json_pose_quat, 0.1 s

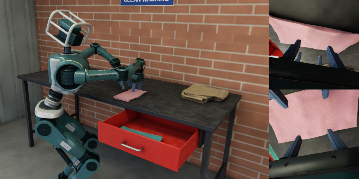R 506 93 860, -7 6 -100, 69 72 0, 71. L 439 157 864, 38 -37 -85, 70 71 0, 71. Base. Camera 172 -1599 1377, 18 94 -29, 98 -18 3
{"right": {"position": [0.506, 0.093, 0.860], "rotation": [0.043, -0.371, -0.927, -0.017], "gripper": 0.071}, "left": {"position": [0.439, 0.157, 0.864], "rotation": [0.257, 0.362, 0.890, -0.106], "gripper": 0.071}, "base": [0.000, 0.000, 0.000]}

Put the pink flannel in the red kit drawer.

{"right": {"position": [0.507, 0.093, 0.846]}, "left": {"position": [0.439, 0.157, 0.850], "rotation": [0.257, 0.359, 0.891, -0.105]}}
